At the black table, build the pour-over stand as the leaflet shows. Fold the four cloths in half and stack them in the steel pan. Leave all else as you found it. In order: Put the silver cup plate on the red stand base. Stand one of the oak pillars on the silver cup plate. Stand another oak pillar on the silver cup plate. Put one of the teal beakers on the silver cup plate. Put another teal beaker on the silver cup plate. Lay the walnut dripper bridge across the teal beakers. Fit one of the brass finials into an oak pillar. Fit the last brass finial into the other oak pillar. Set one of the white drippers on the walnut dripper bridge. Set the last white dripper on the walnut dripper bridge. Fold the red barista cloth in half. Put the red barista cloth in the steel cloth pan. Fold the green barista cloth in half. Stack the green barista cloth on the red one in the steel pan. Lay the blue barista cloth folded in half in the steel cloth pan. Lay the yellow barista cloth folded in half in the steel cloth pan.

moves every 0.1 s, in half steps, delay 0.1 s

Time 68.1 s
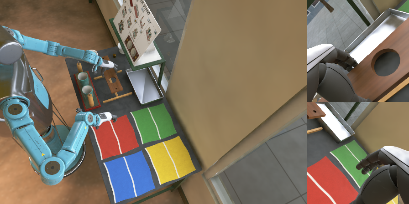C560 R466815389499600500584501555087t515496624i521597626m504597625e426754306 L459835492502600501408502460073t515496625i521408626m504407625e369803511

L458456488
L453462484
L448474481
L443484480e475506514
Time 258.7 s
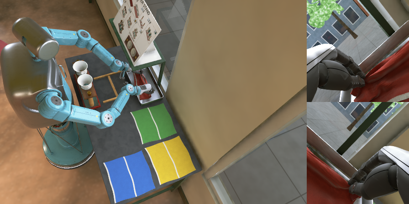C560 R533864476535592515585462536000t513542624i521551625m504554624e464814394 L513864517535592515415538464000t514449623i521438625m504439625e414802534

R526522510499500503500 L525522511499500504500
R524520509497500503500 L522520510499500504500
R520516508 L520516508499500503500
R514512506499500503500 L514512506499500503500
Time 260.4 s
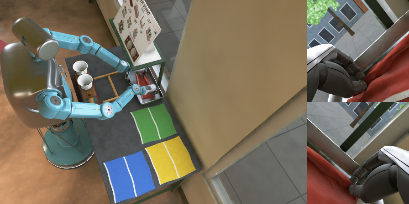C560 R540869479532594513586466537013t515534623i521561625m504563625e464811406 L520870520532594514413534464012t515463624i521437625m504436625e419803523

Rt500496500i500502500m500501500 Lt500509501i500498501
Lt500507501i501500500
Rt500501500 Li500501500
Lt500507501
hold
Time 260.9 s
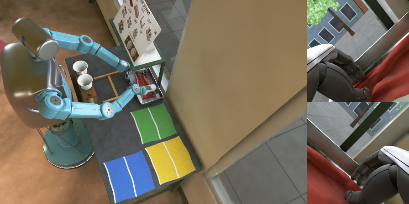C560 R540869479532594513586466537022t516528624i521565625m504565625e464811406 L520870520532594514413534464022t515471623i521435626m504434626e419803523

hold
R500492500 L500496500t500507502
R500480500 L500486500
R497470499501500497500 L498474501499500498500
R494464496t500499500i500501500m500501500 L496464499501500496500t500499500i500499500m500499500
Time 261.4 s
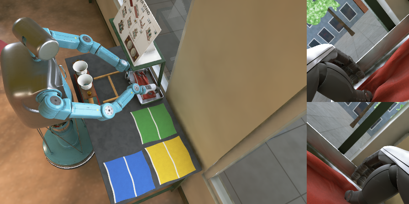C560 R540867479532594514586465537022t516528624i521565625m504565625e464810405 L520868520532594514413534464027t515477625i521435626m504434626e419803524

R484466490501500497500e511496463 L488462495t500496499e491482537
R474466485501500497500t500498500i500502500m500502500 L479464492501500497500t500497499i500498500
R467470483501500497500 L472468490501500497500m500499500
R465474482501500497500m500502500 L467472490501500497500m500499500
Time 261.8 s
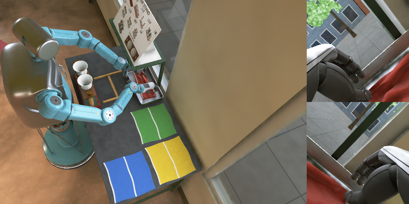C560 R536859477534593514586463536025t515527624i521567625m504567625e466810397 L517860519534593514414537464026t515474625i521433626m504433626e417800532

R469478483501500497500 L470476491501500497500i500499500
R474482485t500499500i500501500 L476480491t500501500m500499500
R480486490 L482484491499500498500
R486490494499500498500 L486488496
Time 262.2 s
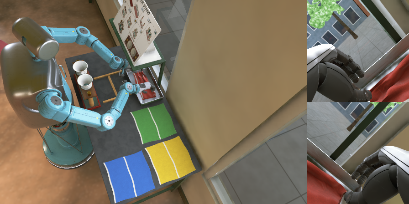C560 R529854473535592515585462536027t515526624i521568625m504568625e466812388 L511855517536592515415539464028t515475624i521432626m504432626e413799539

R492496496
R497500499 L497498499
hold
hold
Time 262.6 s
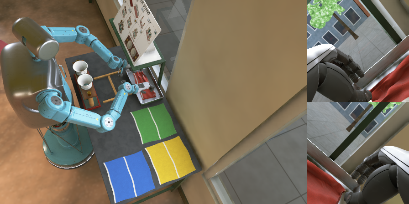C560 R528854473536592515585461536028t515526624i521568625m504568625e466812387 L510854517536592515415539464028t515475624i521432626m504432626e412799540

hold
Lt504498500i500495500m500499500
Lt527487498i501481501m500488503
Lt547466486i503451492m500456502
Lt546449469i505440479m500438492
Lt521440457i504451475m501433474
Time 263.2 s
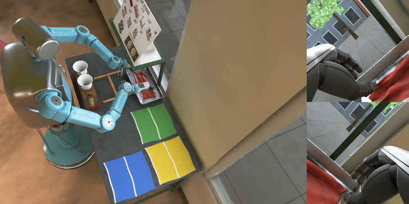C560 R528854473536592515585461536028t515526624i521568625m504568625e466812388 L510854517536592515415539464040t553455619i523397624m504403630e412798540

Lt496451462i503473480
Lt487472478i501488489
Lt490491495i499499499m500496496
Lt496506506i494522518m499521515
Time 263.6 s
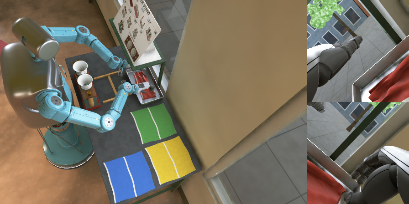C560 R528854473536592515585461536028t515526624i521568625m504568625e466812388 L510854517536592515415539464030t560399576i526359600m505349605e412798540

Lt494521512i491555529m499568519
Lt484534511i492580521m501598487
Lt471543501i497569507m502580458
Lt472537493m503538456
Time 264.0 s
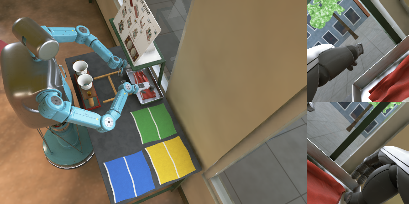C560 R528854473536592515585461536028t515526624i521568625m504568625e466812388 L510854517536592515415539464000t551417588i517410628m503418622e412799540

Lt481525495i501517496m501509478
Lt491511496i500506498m500502493
Lt495502498i500502500m500500495
L503504501t497502497i500501500
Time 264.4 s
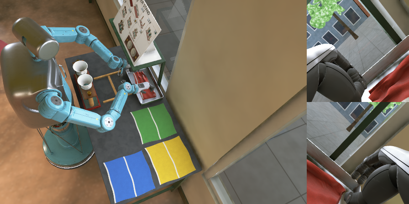C560 R528854473536592515585461536028t515526624i521568625m504568625e466812388 L510854517536592515415539464000t524454583i517451625m506457578e412799540

L508508504t498502499
L511514507t499501499
L515518508
L518522509501500502500
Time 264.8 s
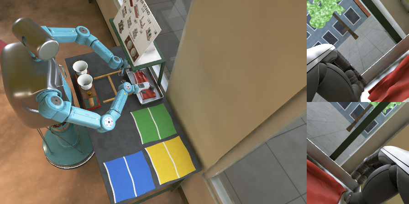C560 R528854473536592515585461536028t515526624i521568625m504568625e466812388 L511856518536592515415539464000t521456581i517452625m506456575e413799539

L521524512
L521526512e514502479
L519526513
L518526509500500500500
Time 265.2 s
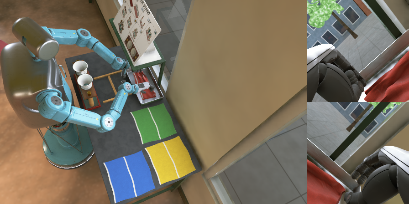C560 R528854473536592515585461536028t515526624i521568625m504568625e466812388 L516861520535592515415538464000t521456581i517452625m506456575e416800533

L513532506
L508532504
L501528504
L500522500
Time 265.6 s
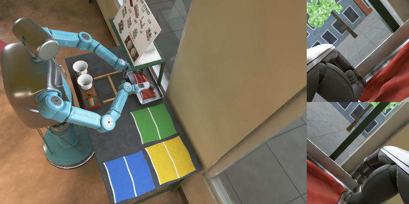C560 R528854473536592515585461536028t515526624i521568625m504568625e466812387 L518867522535593515415538464000t521456581i517452625m506456575e417803529

L500518500
L500510500
hold
hold
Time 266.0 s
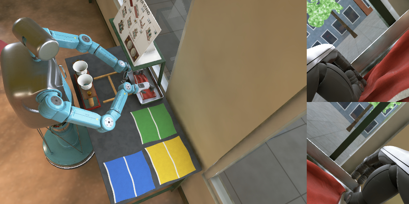C560 R528854473536592515585461536028t515526624i521568625m504568625e466812387 L518871522535593515415538464000t521456581i517452625m506456575e417805527

hold
L500502500
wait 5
L500502500
hold
L503502501
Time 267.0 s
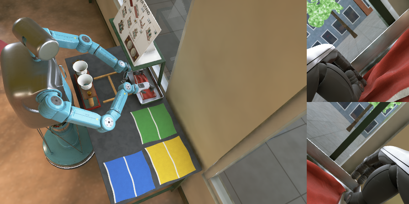C560 R528854473536592515585461536028t515526624i521568625m504568625e466812387 L518871522535592515415538464000t521456581i517452625m506456575e417805526

L505500503
L508500504
L508502504
L509502503
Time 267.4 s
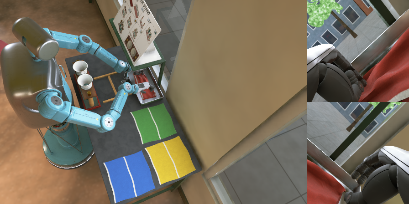C560 R528854473536592515585461536028t515526624i521568625m504568625e466812387 L519871522535593515415538464000t521456581i517452625m506456575e418805525

L508500504
L508500504
L508500504
L507500502
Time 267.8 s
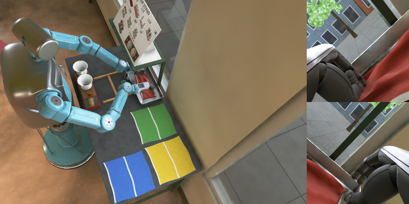C560 R528854473536592515585461536028t515526624i521568625m504568625e466812387 L520871523535593515415538464000t521456581i517452625m506456575e419805523

L507500502
L508502504
L508500504
hold
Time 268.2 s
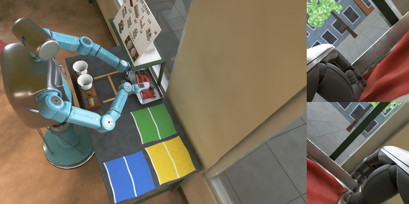C560 R528854473536592515585461536028t515526624i521568625m504568625e466812388 L522871523535592515415538464000t521456581i517452625m506456575e420804521

hold
hold
L500502500
hold
hold
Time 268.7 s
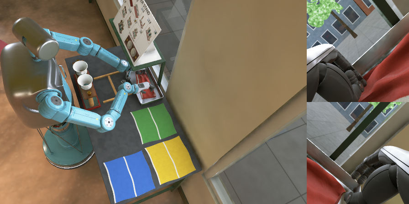C560 R528854473536592515585461536028t515526624i521568625m504568625e466812388 L522871524535592515415538464000t521456581i517452625m506456575e420804520

L501504502
L498504501
L495502497
L492504496
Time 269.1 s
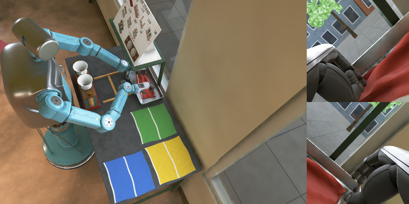C560 R528854473536592515585461536028t515526624i521568625m504568625e466812387 L522871524535592515415538464000t521456581i517452625m506456575e420804520

L491504497
L490504495
L490504495
L489504497
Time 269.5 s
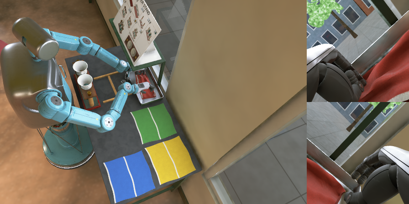C560 R528854473536592515585461536028t515526624i521568625m504568625e466812387 L520871523535592515415538464000t521456581i517451625m506456575e418805523

L489504497
L488504495
L490504495i500502499
L490504495
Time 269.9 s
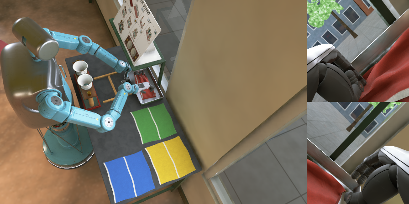C560 R528854473536592515585461536028t515526624i521568625m504568625e466812387 L519871522535592515415538464000t521456581i517451625m506456575e417805525

L491504497
L489504497i500502499
L491504497
L490504495
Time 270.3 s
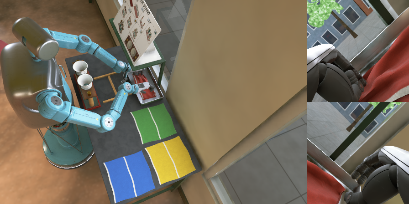C560 R528854473536592515585461536028t515526624i521568625m504568625e466812387 L516871521535592515415538464000t521456581i517452624m506456575e416806528

L490504495
L491504497i500502500
hold
hold
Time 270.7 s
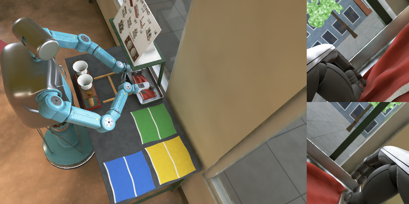C560 R528854473536592515585461536028t515526624i521568625m504568625e466812387 L515871520535592515415538464000t521456581i517452624m506456575e415806529

hold
L498494501
L498484501499500503500
L497470499
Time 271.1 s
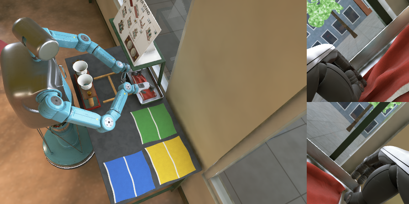C560 R528854473536592515585461536028t515526624i521568625m504568625e466812387 L514871520535593515415538464000t521456581i517453624m506456575e415806529

L497460497i500499500
L490458495
L486460494i500498501
L483460493i500501500e492480528
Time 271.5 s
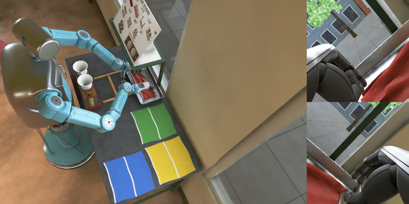C560 R528854473536592515585461536028t515526624i521568625m504568625e466812387 L512862519534593515415537464000t521456581i517452624m506456575e413803536

L481462493501500497500i500501500e492482526
L483472493i499500500
L490484495i500499500
hold
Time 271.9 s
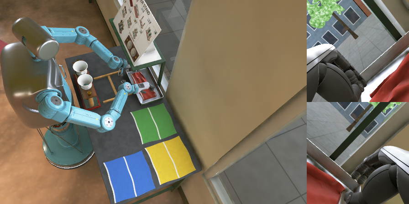C560 R528854473536592515585461536028t515526624i521568625m504568625e466812388 L509856518535592515415539464000t521456580i517453624m506456575e412800539

L500498500
Li500501500
Li500500501
hold
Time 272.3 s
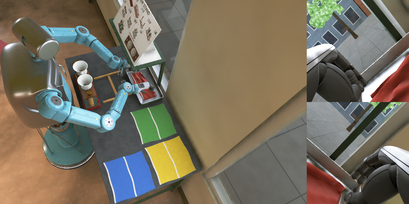C560 R528854473536592515585461536028t515526624i521568625m504568625e466812388 L509855518535592515415538464000t521456580i517452624m506456575e412800540

Lt500500502i500497501
Lt499501515i499482504m500500511
Lt497517536i499463504m499487534
Lt495545541i502451500m498456547
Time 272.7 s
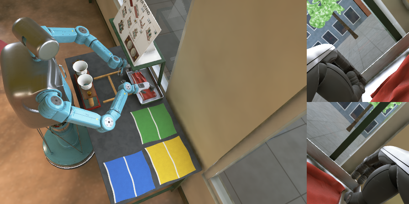C560 R528854473536592515585461536028t515526624i521568625m504568625e466812388 L509855518535592515415538464000t521456590i517443627m506457582e412800540

Lt495554526i504462498m499442537
Lt497539508i502475496m500453516
Lt499519498i503488497m500476502
Lm500491499
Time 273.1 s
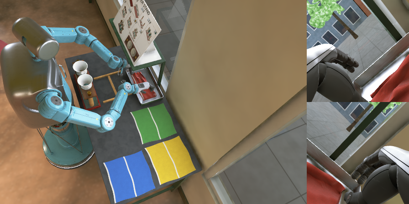C560 R528854473536592515585461536028t515526624i521568625m504568625e466812388 L509855518535592515415538464094t515508624i520398626m504400626e412800540

Lt500503499m500496499
Lt500496501i500505501m500503500
L498502501498500501500t500490501i500511501m500510500
L499504503494502500500t500485501i500514501m500512500
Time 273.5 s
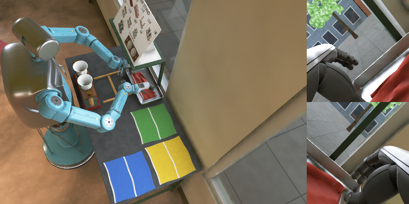C560 R528854473536592515585461536028t515526624i521568625m504568625e466812388 L509856518535592515415538464092t515507624i521401626m504399626e411800540

L499504503492502501500t500487500i500511500m500511500
L501504504492502501500t500489500i500511500m500512500
L501506504490502501500t500488500i500511500m500512500
L499508504489504499500t500487500i500511500m500512500
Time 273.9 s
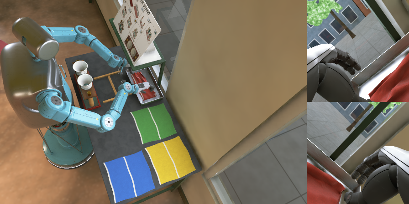C560 R528854473536592515585461536028t515526624i521568625m504568625e466812388 L509857518535593508414535463061t515491625i521416626m504414625e410800541

L499508504489504499500t500499500i500500499m499500500
L499506504490502501500t500492499i500505499m500503499
L499506503490502501500t500499500i500504500m500504500
L499508504489504499500t500497500m500505500
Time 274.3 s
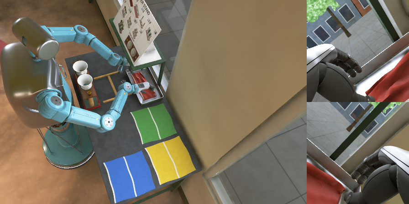C560 R528854473536592515585461536028t515526624i521568625m504568625e466812388 L509858519535594501413533462049t515484624i521421625m504419625e409800542

L499508504487504500500t500499500m500505500
L499508504488502502500t500489498i500506499
L501508504490502501500t500501500i500501500m500501500
L501508504490504501500t500501500i500499500
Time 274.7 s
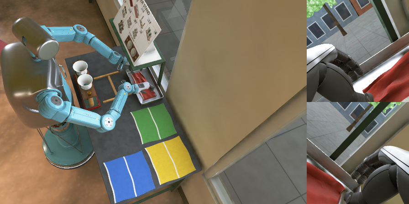C560 R528854473536592515585461536028t515526624i521568625m504568625e466812388 L509860519534594492412529462037t515478624i521427625m504425625e408801544

L499508504489504499500
L499506504489504499500
L499508503488502502500
L499506504490502501500
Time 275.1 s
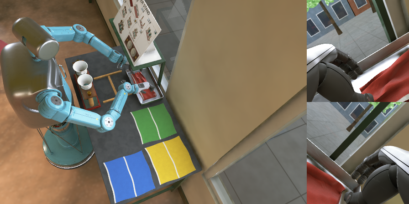C560 R528854473536592515585461536028t515526624i521568625m504568625e466812388 L509861520534593485411526462042t515481624i521425625m504424625e407801545

L499506504492502501500
L499506504492502501500
L501504502494502500500
L500502500496502499500
